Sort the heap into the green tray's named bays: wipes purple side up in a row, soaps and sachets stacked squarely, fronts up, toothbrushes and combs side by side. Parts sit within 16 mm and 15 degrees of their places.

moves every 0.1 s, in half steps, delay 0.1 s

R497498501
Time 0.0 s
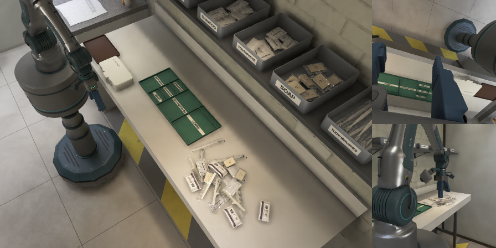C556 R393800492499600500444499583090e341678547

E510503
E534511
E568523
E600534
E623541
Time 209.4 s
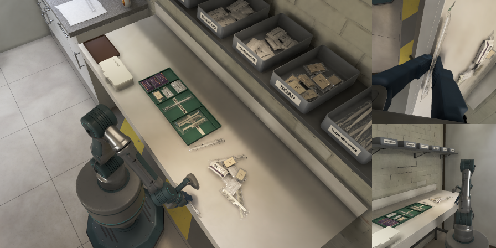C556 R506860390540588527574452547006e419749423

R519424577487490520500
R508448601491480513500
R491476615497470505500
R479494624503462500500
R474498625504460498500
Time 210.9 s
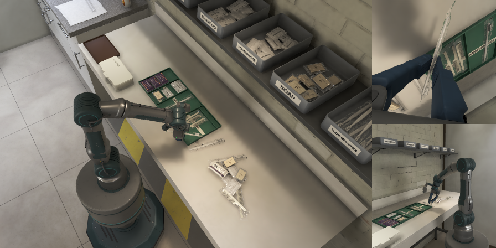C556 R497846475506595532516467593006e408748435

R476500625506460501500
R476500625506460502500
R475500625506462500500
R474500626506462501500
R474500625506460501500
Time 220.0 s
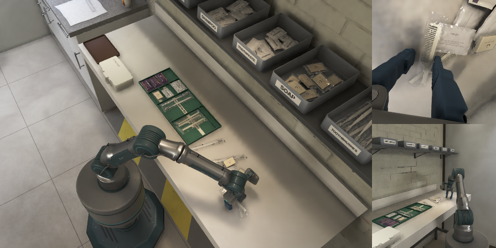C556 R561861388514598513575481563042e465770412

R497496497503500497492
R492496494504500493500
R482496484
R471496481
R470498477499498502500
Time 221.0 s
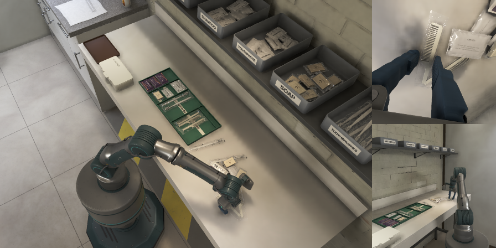C556 R553861382512599510575485564033e462768410

R459502468495506506500
R440500453497510503500
R429498442499512502500
R429498442500512500500
R434498451500510500500
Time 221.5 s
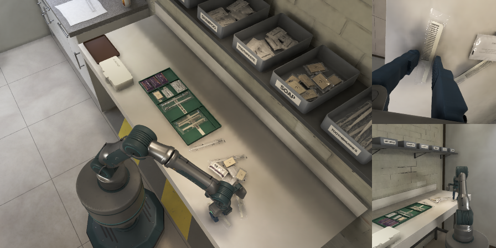C556 R541862371508599506581490558034e457765409

R445500463500508500500
R466500479
R484500492499502502500
hold
hold
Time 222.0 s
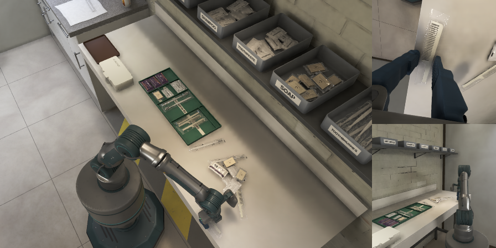C556 R532862364508600506584490554033e450762407

R480498490
R467498481502500497500
R471498481507500485500
R488498492515500474500
R496498500521500468500
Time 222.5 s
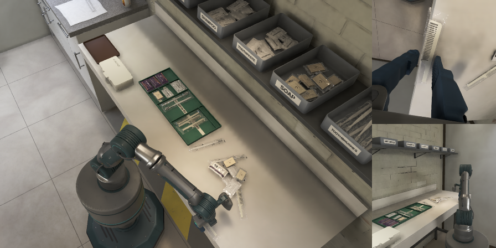C556 R528862361515598509583483553034e447761406

R497498501523500465500
R497498501522500466500
R497498501517500470500
R498498499510500480500
R498498499504500493487
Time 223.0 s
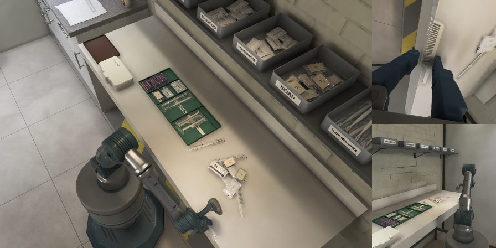C556 R527862361541587526573451547034e440759402

hold
R499498502
hold
R497498501
R492498497
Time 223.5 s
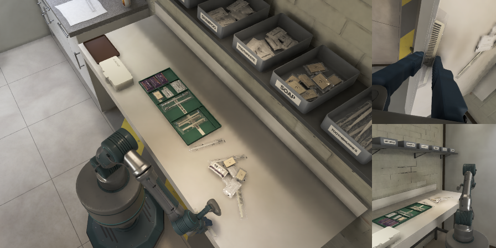C556 R527862361542587527573450546022e440759401

R485498493
R485498493
hold
hold
hold
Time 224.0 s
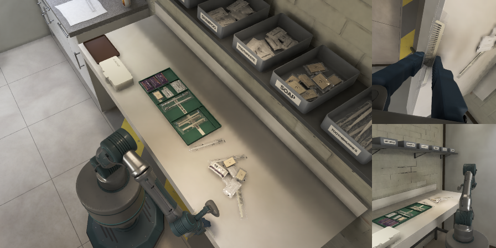C556 R525862360542587527573450546021e439759401

hold
R499498502
hold
R499498502498500499479
hold
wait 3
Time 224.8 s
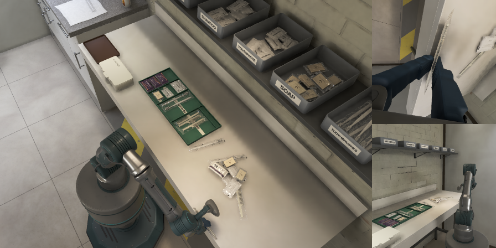C556 R525862360542587527573450547003e439759401

hold
R503464509494500510500
R510430521487498520500
R518414554483492527500
R521426585483484527500
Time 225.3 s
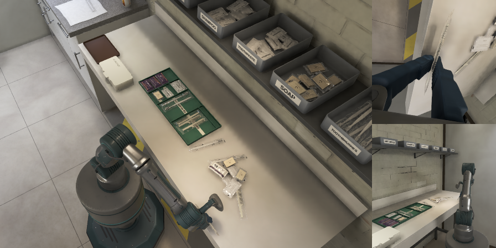C556 R527853363534592522577460550003e438757405

R511454612483470522500
R498482625484458518500
R487500632484452516500
R486502632485450513500
R484504632485448513500
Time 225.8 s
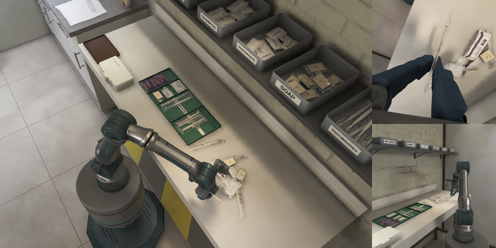C556 R529846393511599512561484578003e438754419

R486504632484450512500
R486504632483450510500
R485502632483450506500
R485504632482450504500
R485504631482450502500
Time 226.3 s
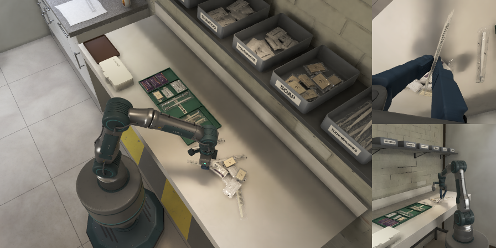C556 R525847427500600497520503598003e435752432

R484504632480448501500
R484502633480450499500
R485502634482450497500
R485504631482450496500
R486506626483452494500
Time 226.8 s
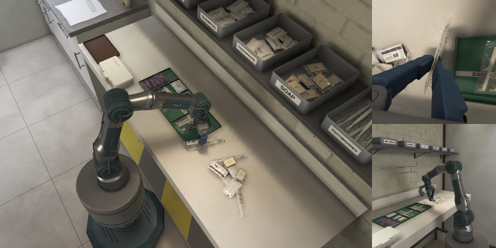C556 R522849462506597478475522594003e434752443

R488508616485456493500
R490518585490466494500
R493532553496478495500
R497542521498490499500
R500542504
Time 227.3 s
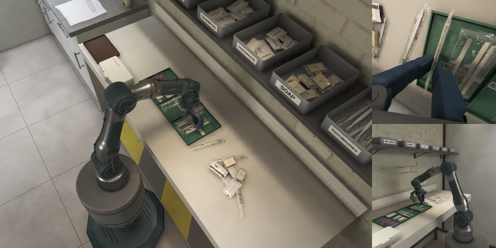C556 R520854484519594471449534579003e435754454

R498528499
R498510499
hold
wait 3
R499498497
R501498496
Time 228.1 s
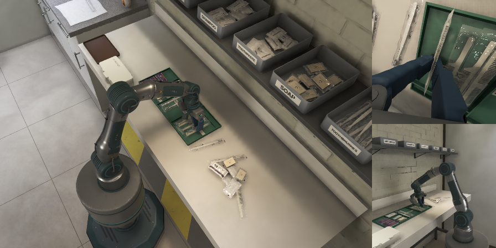C556 R520859485518594471449534579003e437755456

hold
hold
hold
R497496501500500500510
R497496501501500498506
hold
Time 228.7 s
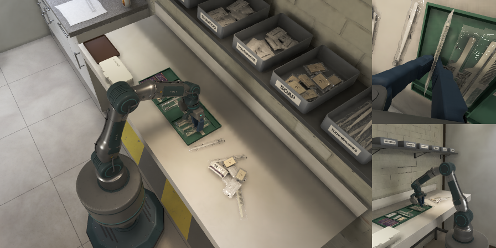C556 R520859484518594471449534579004e438755455

R498496499500500500500
R496486502
R493472507
R491460511
R489454510503500502500
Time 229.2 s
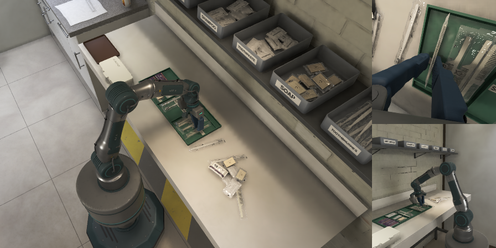C556 R519856486519594471449534579012e436755455

R492446502520500513500
R495438492537500524500
R499444487540500526500
R499458490534500522500
R501476496520500513500
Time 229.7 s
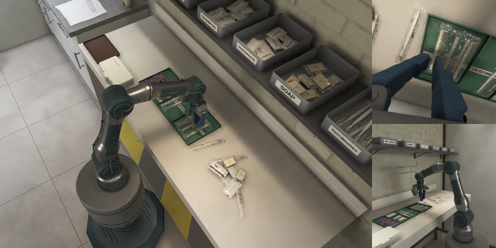C556 R518842485504600494446507584012e433752449

hold
hold
hold
R506496480500520500488
R516494458500542500500
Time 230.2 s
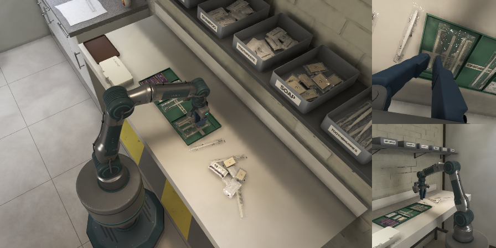C556 R519841485500600500447500585012e434752447

R523494437500562500500
R528494429500572500500
R530492426500578500500
R529492426500578500500
R528494425498578500500
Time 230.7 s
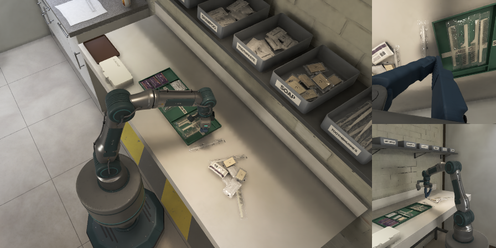C556 R526839468500600501505499600000e436753443

R530494424498576498500
R530492426499576498500
R529492425500578500500
R528494425498578501500
R529494425497576500500
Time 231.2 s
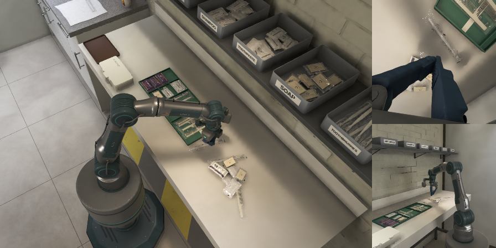C556 R534838448500600501569500573000e441754438

R530492427499576499500
R529492427500578500500
R528492427500578500500
R529494426498578499500
R528492426498576500500
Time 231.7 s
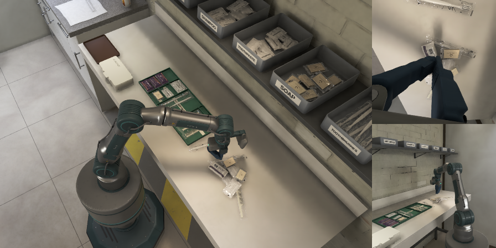C556 R542837429499600501599501511000e448757433

R529492427498576500500
R529492427500576500500
R526494430500574498500
R521494440499562498500
R514494455497548499500
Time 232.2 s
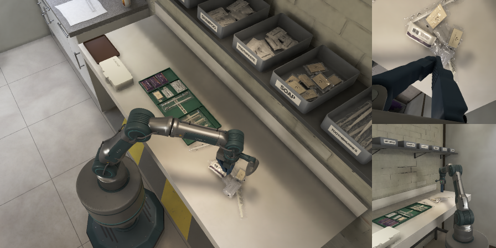C556 R550836410500600501584501446000e456761426

R508494477497526500500
R502496493
R499496501500500500500
hold
hold
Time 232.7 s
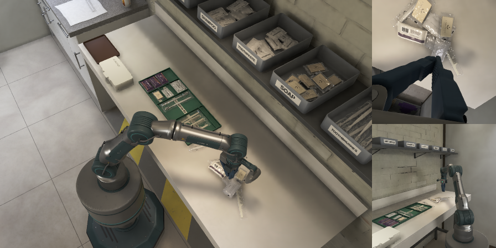C556 R552835405500600500574500432000e459763424

hold
hold
R496498501
R494498503
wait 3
R501524483499500499500
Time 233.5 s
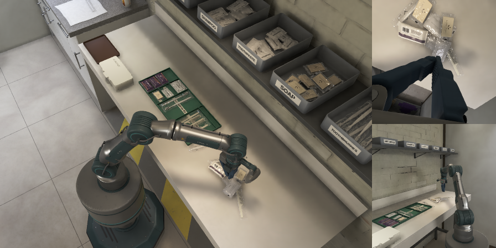C556 R552836406499600500574500433000e459763424

R506552465497498497500
R511572452496498496500
R510574454
R503566468497498497500
R501554480
